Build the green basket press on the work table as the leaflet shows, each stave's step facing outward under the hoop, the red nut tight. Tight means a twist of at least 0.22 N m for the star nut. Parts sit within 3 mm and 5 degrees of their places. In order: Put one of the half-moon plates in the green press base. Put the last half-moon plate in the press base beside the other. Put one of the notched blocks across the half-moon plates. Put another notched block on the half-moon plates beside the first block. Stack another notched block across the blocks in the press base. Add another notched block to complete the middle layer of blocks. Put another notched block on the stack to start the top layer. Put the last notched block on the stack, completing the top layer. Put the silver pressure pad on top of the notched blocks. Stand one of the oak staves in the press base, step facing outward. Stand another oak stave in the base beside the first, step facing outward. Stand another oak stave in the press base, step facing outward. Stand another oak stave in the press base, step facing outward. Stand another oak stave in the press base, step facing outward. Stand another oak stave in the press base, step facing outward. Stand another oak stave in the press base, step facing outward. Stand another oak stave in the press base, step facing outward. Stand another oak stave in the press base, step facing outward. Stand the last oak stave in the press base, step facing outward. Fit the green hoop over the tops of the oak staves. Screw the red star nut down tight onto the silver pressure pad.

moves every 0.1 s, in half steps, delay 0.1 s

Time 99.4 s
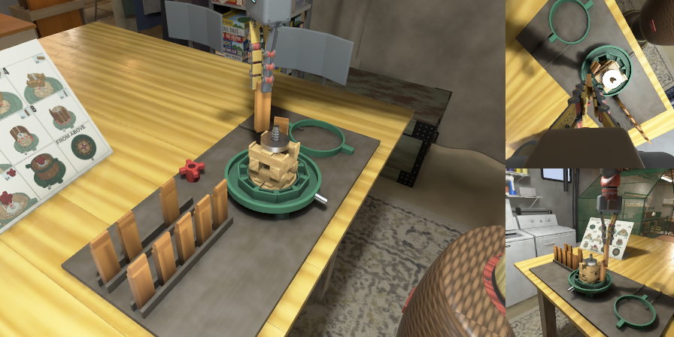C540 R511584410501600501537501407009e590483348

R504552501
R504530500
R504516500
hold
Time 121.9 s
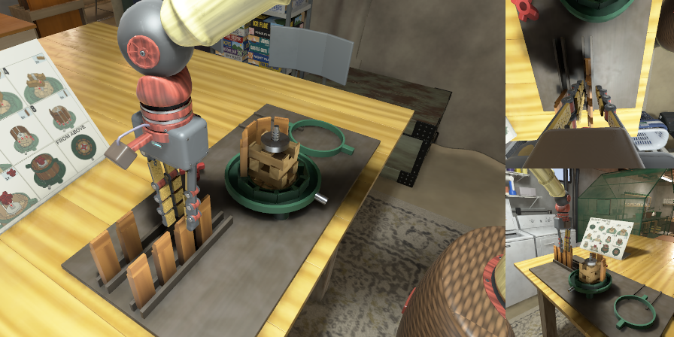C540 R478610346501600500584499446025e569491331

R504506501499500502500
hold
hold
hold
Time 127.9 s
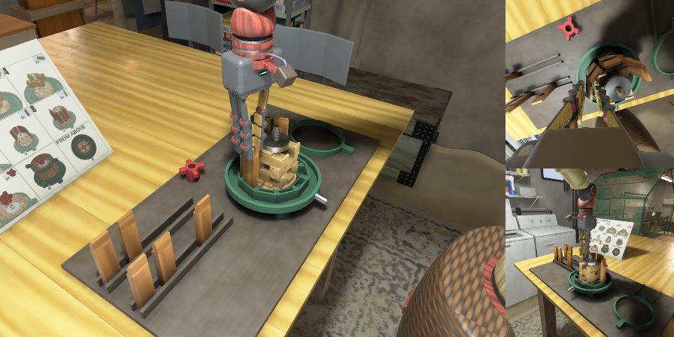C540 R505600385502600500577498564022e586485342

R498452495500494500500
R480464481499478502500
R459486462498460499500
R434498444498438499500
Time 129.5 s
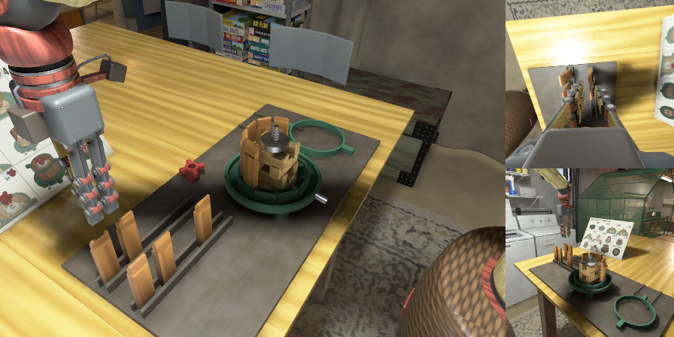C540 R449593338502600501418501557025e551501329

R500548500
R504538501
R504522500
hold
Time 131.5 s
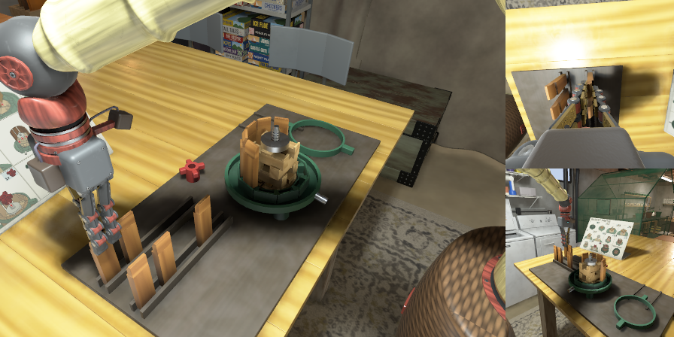C540 R447611337501600500417501555009e546506329

R504484500
R504458500
R504430500
R502406501
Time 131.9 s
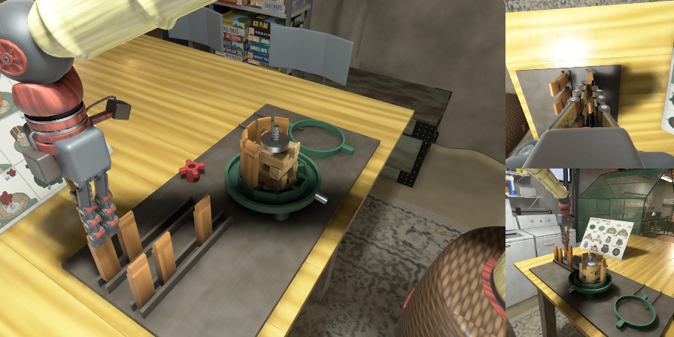C540 R448605337501600500417501555009e547505329

R506394502
R515390510500506500500
R529390520500516500500
R553396540500532500500
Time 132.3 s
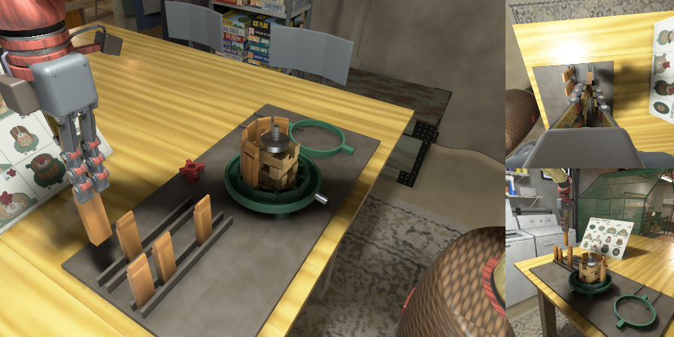C540 R449582338500600501418500558009e552499329

R576410558498546499500
R592438573498556499500
R601468581501564498500
R603490582501566498500
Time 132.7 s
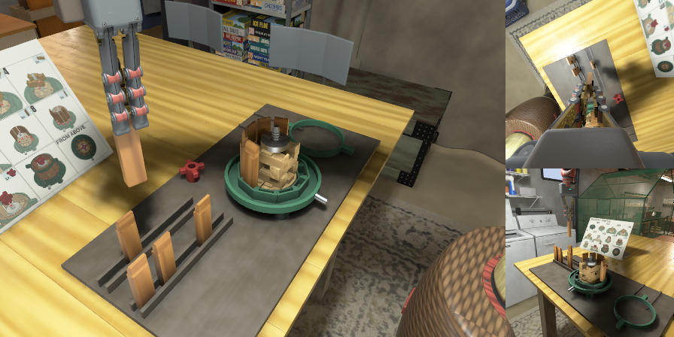C540 R465565352500600500444500583009e567488332

R603498582501566498500
R605502583499566497500
R605502583499568497500
R605504583501568496500
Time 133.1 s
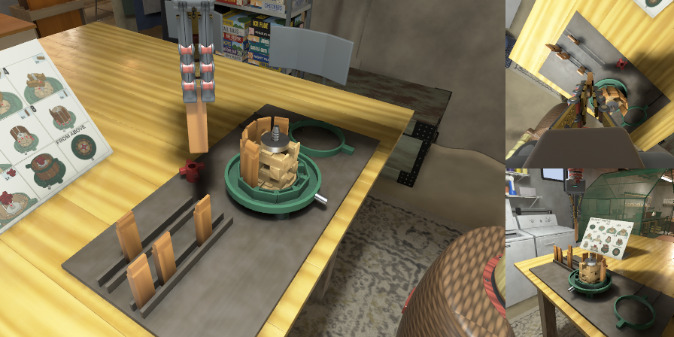C540 R487564369499600499491501600009e584481335

R606502585501566496500
R606502585501566498500
R605504583501566498500
R602504579501564498500
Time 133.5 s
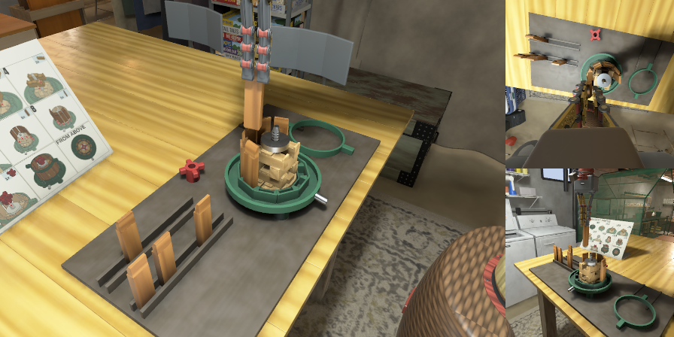C540 R509564387499600499540501592009e598478336

R595506574501560496500
R579520561501550496500
R561538548501538498500
R538566530503524499500
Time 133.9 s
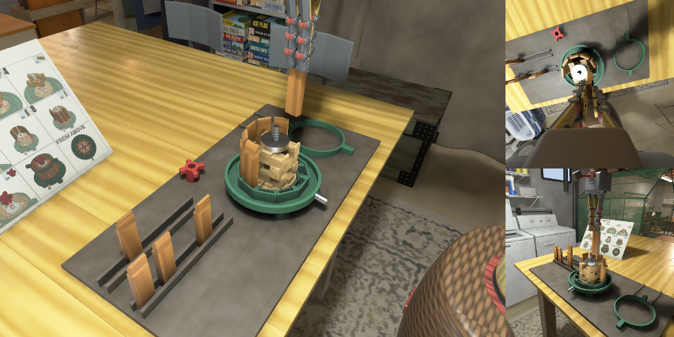C540 R527566401500600499573501569009e606477336

R520590514503512499500
R509596506
R504588501500502500500
R504570500
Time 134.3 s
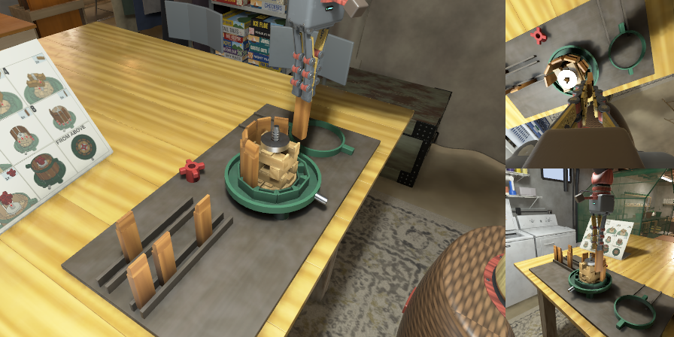C540 R531584404501600499578500562009e604478339

R504550500
R504528500
R504514500
R503506499
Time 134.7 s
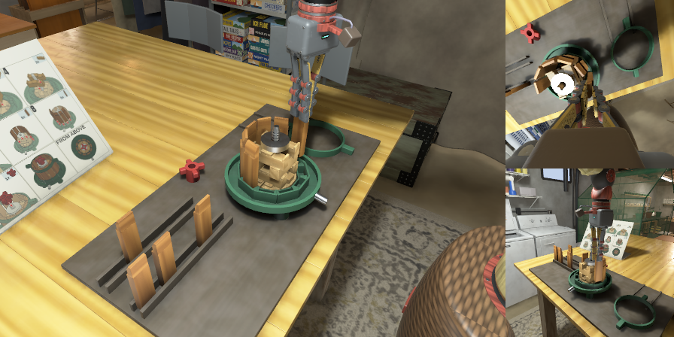C540 R531593404500600499579500562009e601480342

hold
hold
hold
R501502498501498498500
R498506495
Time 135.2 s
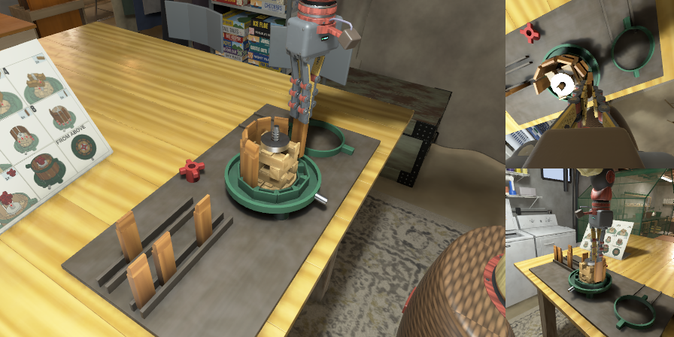C540 R531594404500600499578500562009e601480342

R496514494
R498522495
R501524498
R503522499
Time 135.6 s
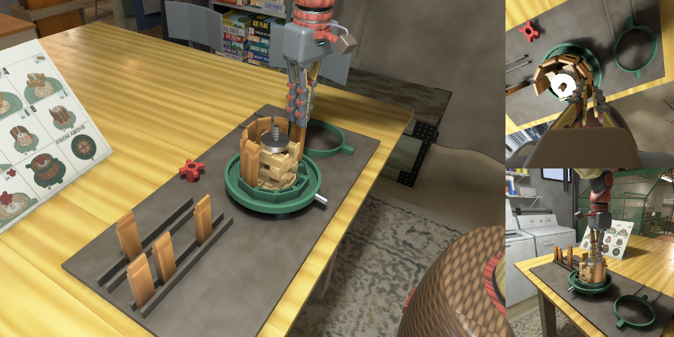C540 R530596403501600500578499563009e600481342

R503516499
R503508499
hold
hold
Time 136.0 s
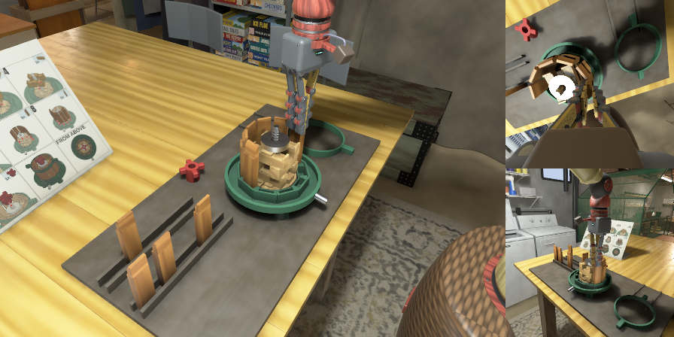C540 R529600403501600500578499563009e599482343

R504502501
R504506501
R502510501
R503512499
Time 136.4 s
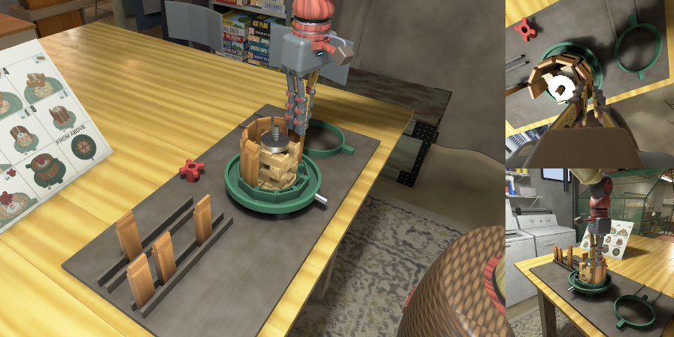C540 R530600403501600500578499563009e598482343

R503510499502500501500
R503506499502498501513
hold
R504502500500500500500
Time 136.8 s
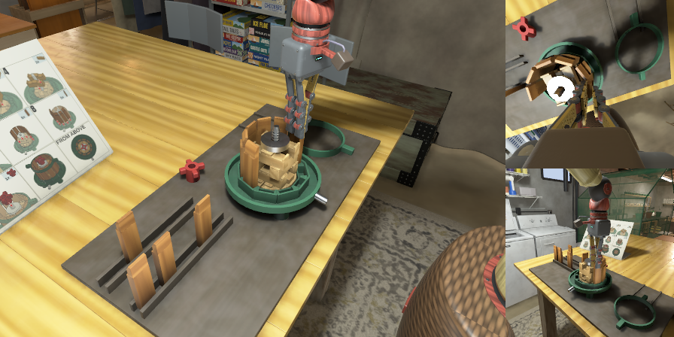C540 R529602403501600500577499563009e598482344

hold
hold
hold
hold
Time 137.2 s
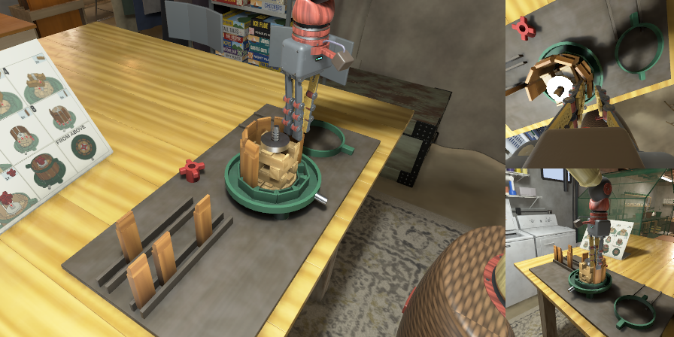C540 R530602403501600500578499563022e598482344

hold
R502492501
R502480501
R501458498500498500503
R499440493500496500500
R485444479500486500500
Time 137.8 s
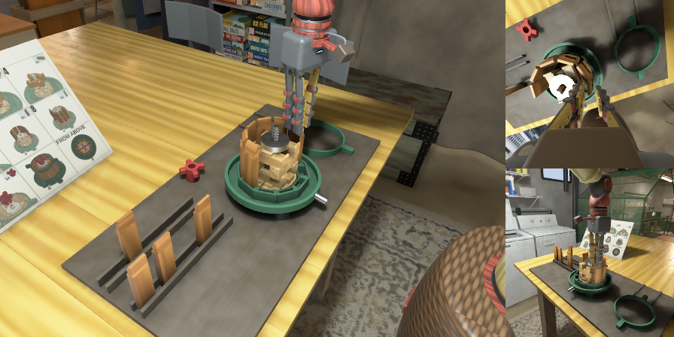C540 R529597403501600500577499564022e599481342

R469462460500472500500
R448484436500454500503
R430496416498442499500
R422502404498434499500
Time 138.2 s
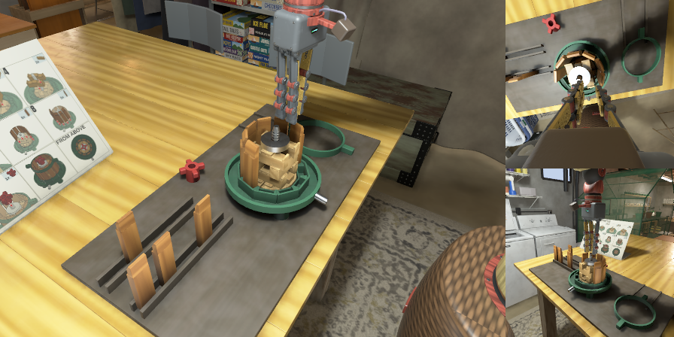C540 R522588395501600501562499578025e600479338

R419502401499430502500
R420502399497428501500
R420500399497428503500
R419502401497430503500
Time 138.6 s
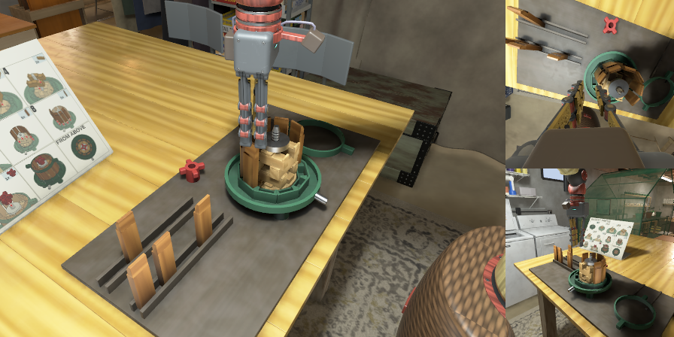C540 R504588373502600501516498599025e593481335

R417502400497430501500
R418502398497428501500
R418502398497428501500
R421502402497430503500
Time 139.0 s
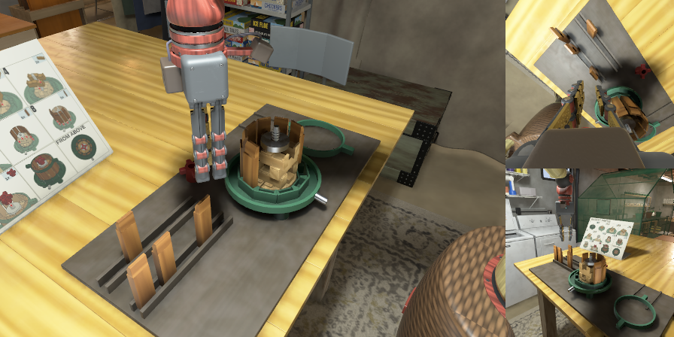C540 R486588351502600501463500593025e581484331

R425502408499434504500
R440506424499446502500
R455514441497458501500
R471536465497472503500
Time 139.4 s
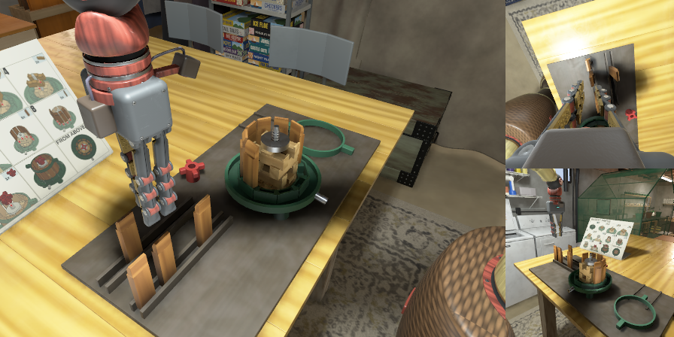C540 R471588333501600501427500568025e569489326

R485556483499486504500
R498562495499494502500
R503552499
R504536500
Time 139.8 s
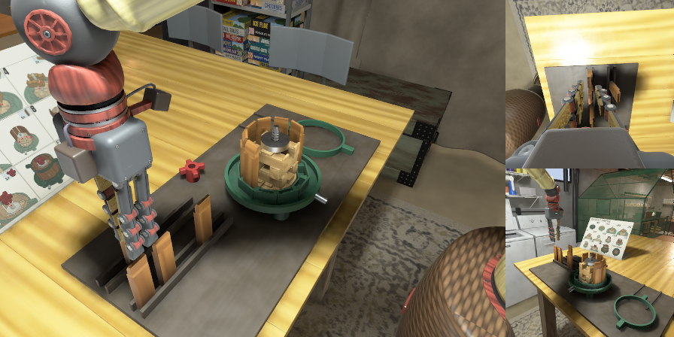C540 R464597326501600501416500554025e563493324

R504518500
R502506501
hold
hold
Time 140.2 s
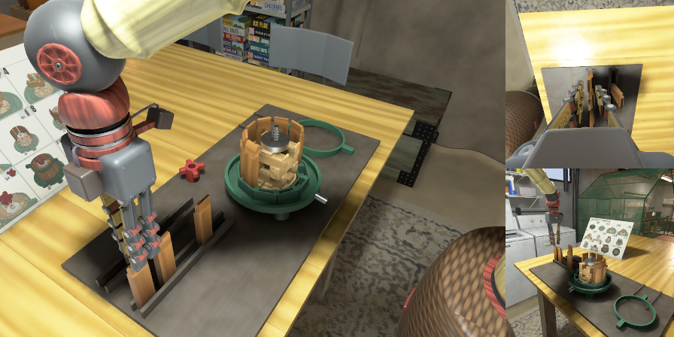C540 R464604326501600501416500554025e561494324

hold
R504506500500502500500
R504514500
R504528500500502500500
R504534500500502500475
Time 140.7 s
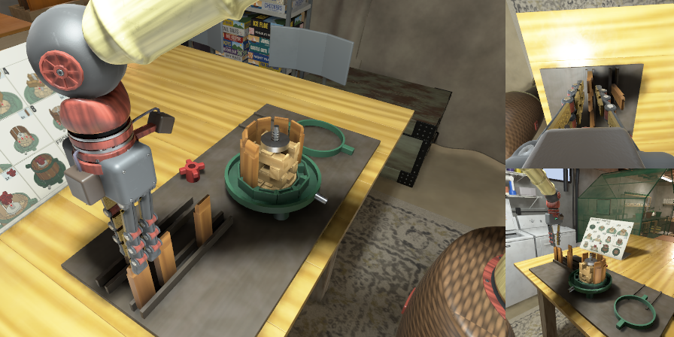C540 R464606326501600501416500555025e561495324

R504528500
R504516501
R504506501
hold
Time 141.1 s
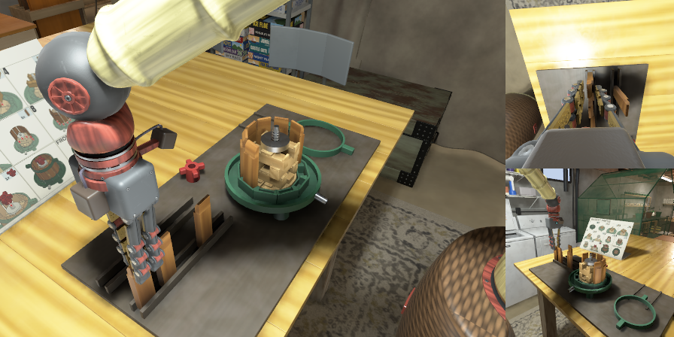C540 R465611326501600501417501555025e559496324

R503500499
hold
hold
hold
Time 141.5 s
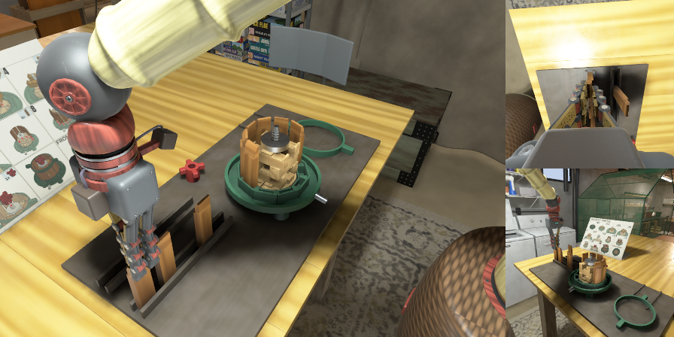C540 R465611326501600501417501555010e559497324

R504492501
R504480501
R504452500
R504422500
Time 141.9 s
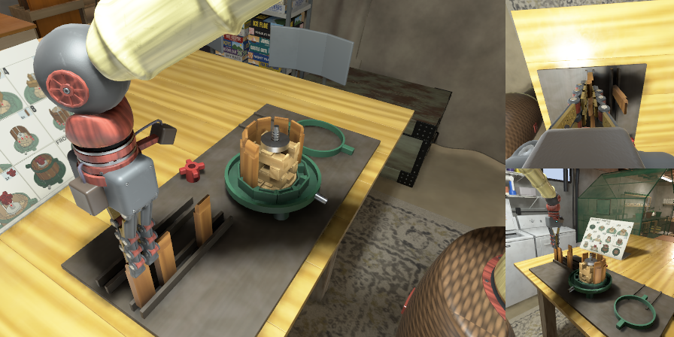C540 R465608326501600501417501555009e560496324

R504396500
R507388503500504500500
R519388516500516500500
R534400533498532499500
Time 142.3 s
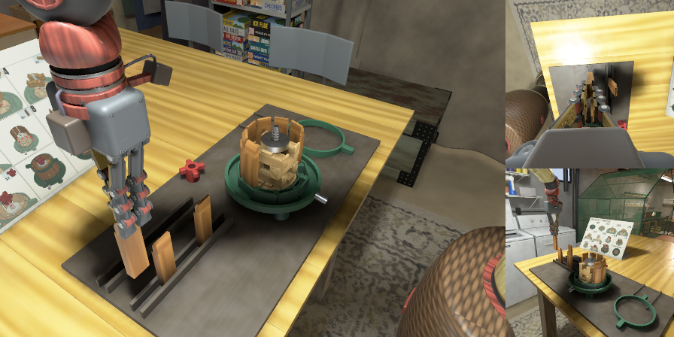C540 R465585327500600501418500557009e566490324

R560430556498556499500
R580460575499578497500
R590484587501590498500
R595496592501596498500
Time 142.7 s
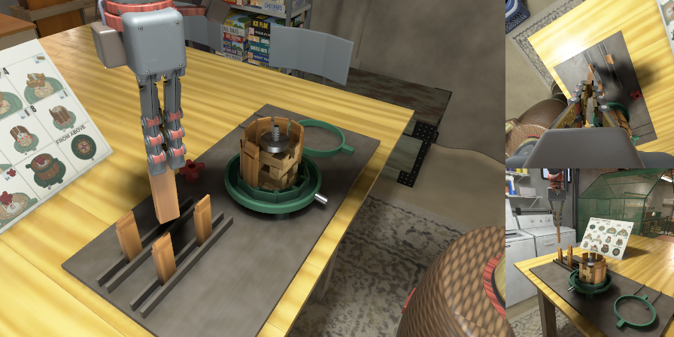C540 R479572340500600499453501588009e579483327

R597502592501598498500
R595502592501598498500
R597502592501598498500
R597502592501598498500
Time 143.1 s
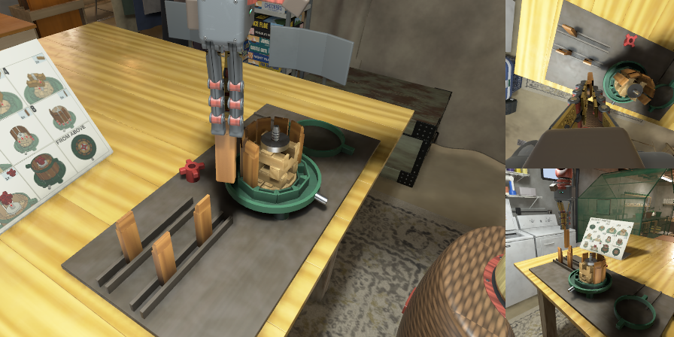C540 R496571357500600499515501599009e595478330

R599502593501600498500
R596502594501598496500
R593504591501594496500
R589508585501590498500
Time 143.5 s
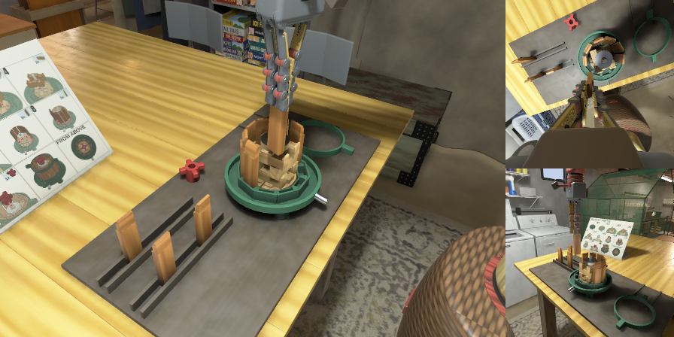C540 R519571379500600499583501556009e607476331

R575524571503576499500
R558542553503556497500
R534566533501534496500
R517584517501518498500
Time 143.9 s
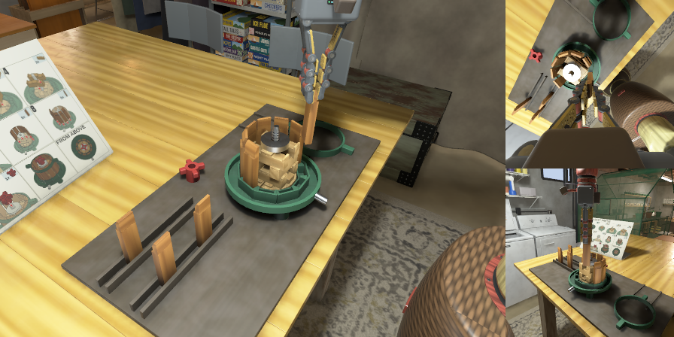C540 R533577393500600500600500509009e611476331

R506580507
R504560501
R505536498
R505518498
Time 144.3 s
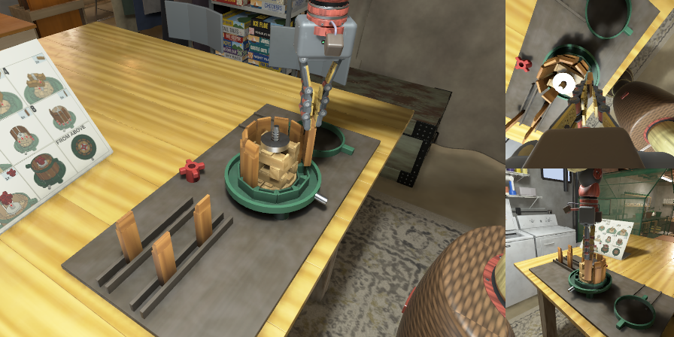C540 R534592394501600500600499504009e607478335

R504508500
hold
hold
hold
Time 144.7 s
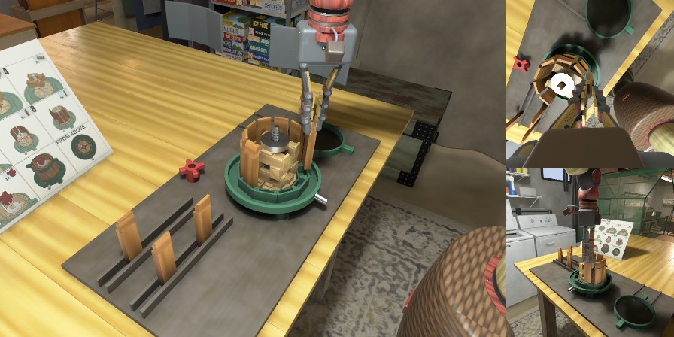C540 R534594394501600500600499504009e607479335

R498504499
R496506500
R496514500
R498522499500498500500
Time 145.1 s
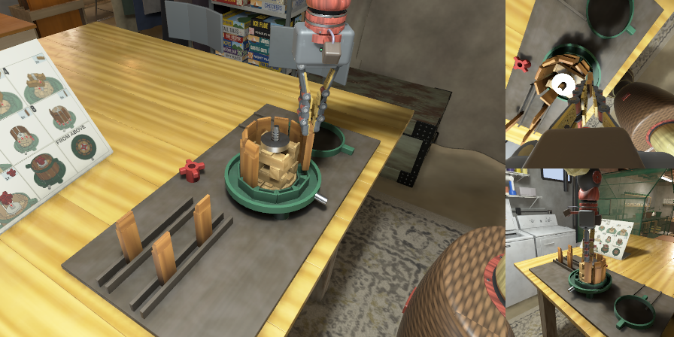C540 R533594394501600500600499504009e606479336

R500524500
R502520501
R503514499
R504508500
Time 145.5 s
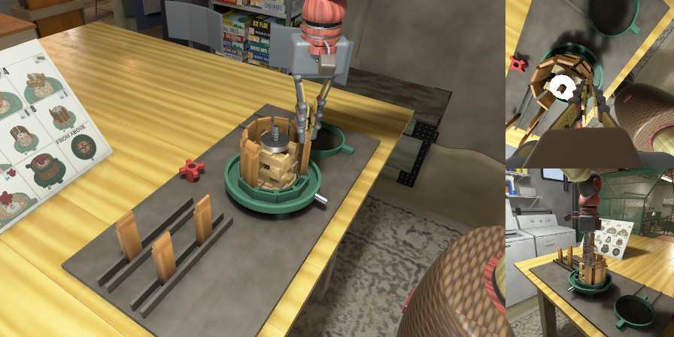C540 R532599394501600500600499505009e604480338

hold
hold
hold
R502504501
R503506499
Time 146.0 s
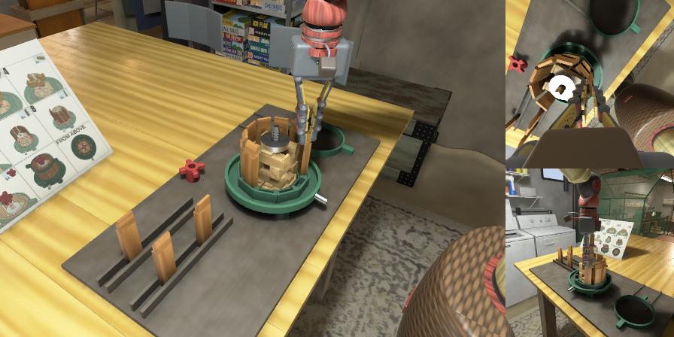C540 R532600394501600500600499505009e603480338

R503508499
R504510500
R504510501
R502508501500500500513
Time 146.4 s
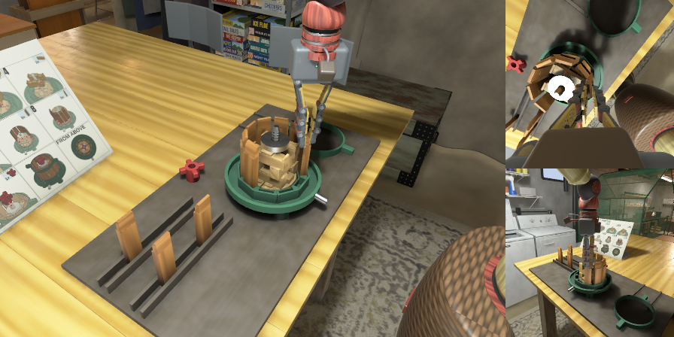C540 R532601394501600500600499505009e603480338

hold
hold
R504502500
hold
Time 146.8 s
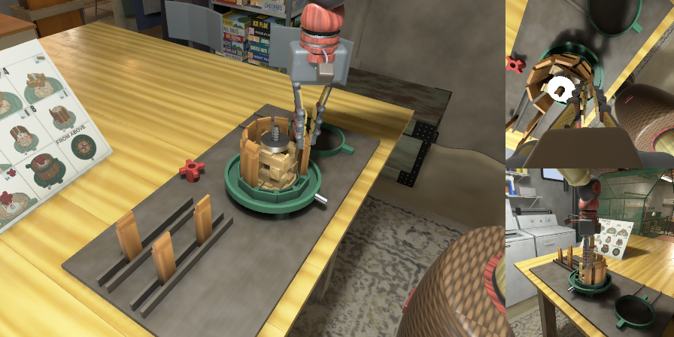C540 R532602394501600500600499505016e602480339

hold
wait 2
R502492501
R503478499
R501454498500500500503
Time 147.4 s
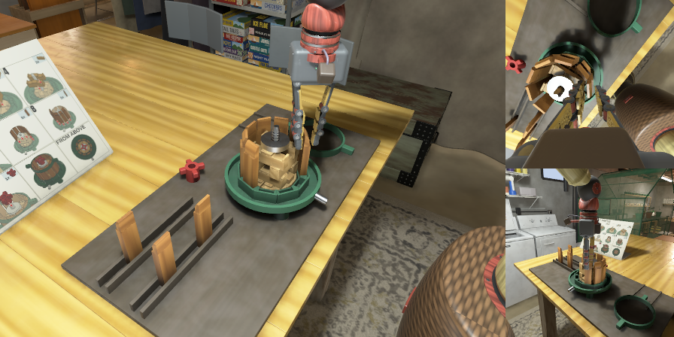C540 R532601394501600500600499505022e603480338

R495438496500502500503
R476446484500506500503
R454466471500512500503
R424486453500518500500
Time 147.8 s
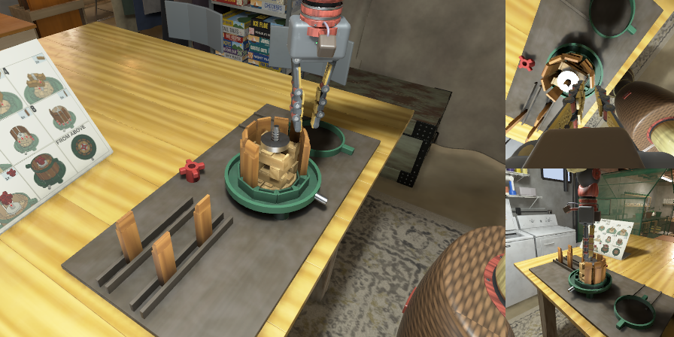C540 R530590392501600500600499503024e605478335

R401498439500522500500
R390504430498524499500
R388502430499526502500
R388502430499528504500
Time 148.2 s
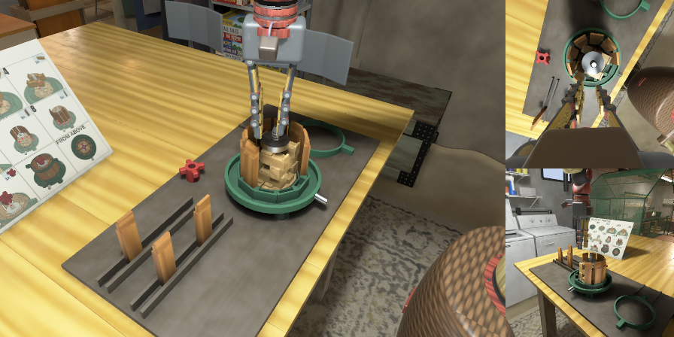C540 R509588380502600501599498487025e595480337

R391500429499526504500
R388502430499526504500
R388502430499526504500
R389502432499526502500
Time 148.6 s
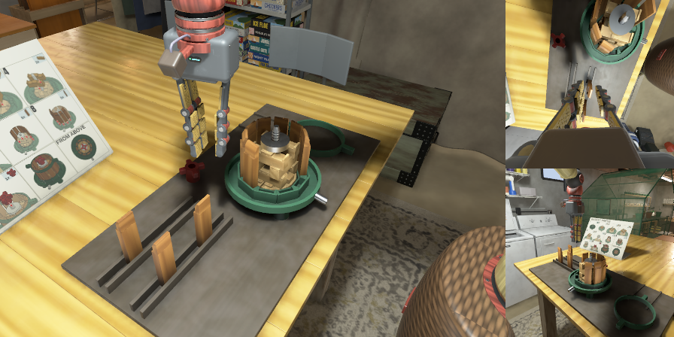C540 R484588365502600501595499468025e578485336

R395502434499526502500
R411506443499522504500
R430512455499516504500
R457532472499512504500
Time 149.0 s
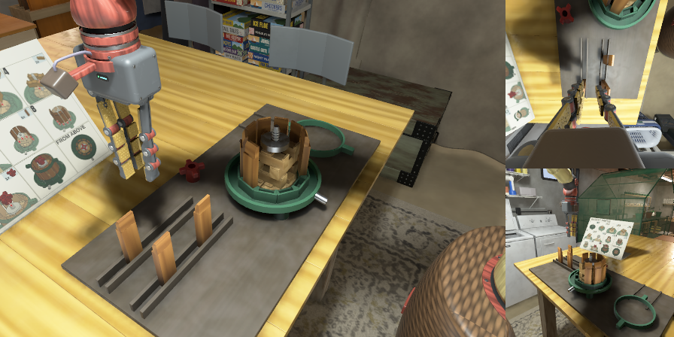C540 R461589351502600501587499451025e561494333

R477554487
R493562495
R501554498
R504536500
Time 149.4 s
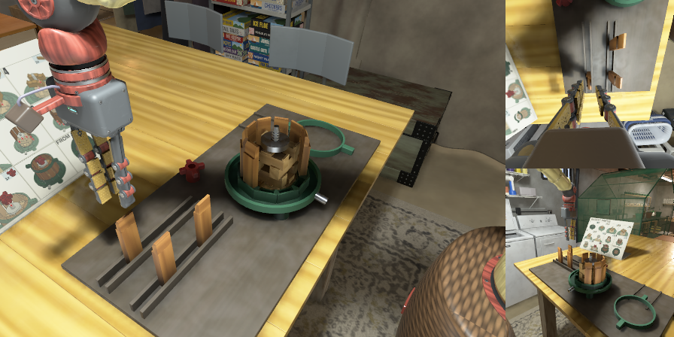C540 R454596347501600501584499446025e553499332

R504520500
hold
R504502501
R504500501500502500500
